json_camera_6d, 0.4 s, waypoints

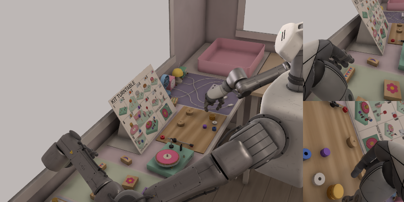R 318 42 1927, 1 65 76, -99 11 -8, 24, tips 14 22 134, 17 79 136, 7 47 80, -11 43 72. L -221 252 1442, 52 64 57, 19 56 -81, 104, tips 9 10 133, 25 -112 135, 7 -113 135, -11 -113 131. Base. Camera 1114, -5 -86 -51
{"right": {"position": [0.318, 0.042, 1.927], "rotation": [0.136, 0.749, -0.648, -0.991, 0.108, -0.082], "gripper": 0.024, "thumb": [0.014, 0.022, 0.134], "index": [0.017, 0.079, 0.136], "middle": [0.007, 0.047, 0.080], "ring": [-0.011, 0.043, 0.072]}, "left": {"position": [-0.221, 0.252, 1.442], "rotation": [0.832, -0.527, -0.173, 0.187, 0.561, -0.806], "gripper": 0.104, "thumb": [0.009, 0.010, 0.133], "index": [0.025, -0.112, 0.135], "middle": [0.007, -0.113, 0.135], "ring": [-0.011, -0.113, 0.131]}, "base": [0.000, 0.000, 0.000]}

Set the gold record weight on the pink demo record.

{"right": {"position": [0.321, 0.041, 1.935], "rotation": [0.117, 0.758, -0.642, -0.993, 0.095, -0.069], "gripper": 0.024, "thumb": [0.014, 0.022, 0.134], "index": [0.017, 0.079, 0.136], "middle": [0.006, 0.047, 0.080], "ring": [-0.010, 0.043, 0.072]}, "left": {"position": [-0.222, 0.253, 1.442], "rotation": [0.832, -0.527, -0.173, 0.187, 0.560, -0.807], "gripper": 0.104, "thumb": [0.009, 0.010, 0.133], "index": [0.025, -0.112, 0.135], "middle": [0.007, -0.113, 0.135], "ring": [-0.011, -0.113, 0.131]}, "base": [0.000, 0.000, 0.000]}
